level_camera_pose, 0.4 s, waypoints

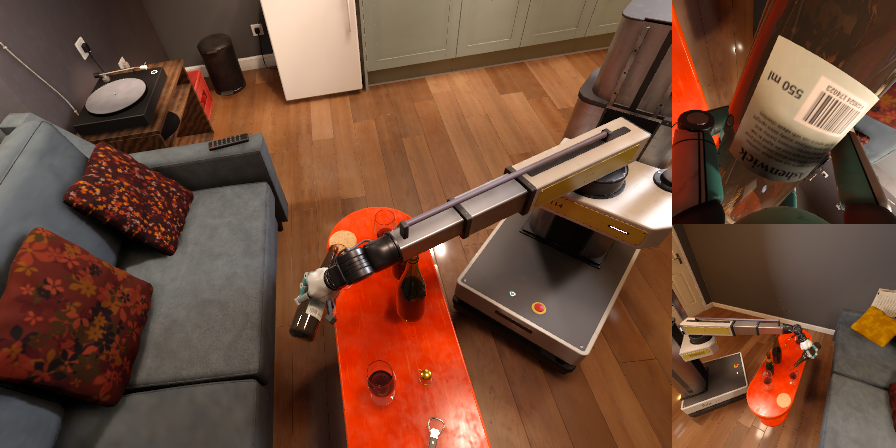R -213 965 528, -64 76 12, -72 -64 26, 26, tips 0 -41 145, 5 8 138, -6 9 138. Camera 1150, -10 77 63, 99 13 0
R447741382436576512428436526026t500500500i500500500m500500500

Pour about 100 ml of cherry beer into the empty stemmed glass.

R446740382435575512430435528010t500535487i483485487m518484487
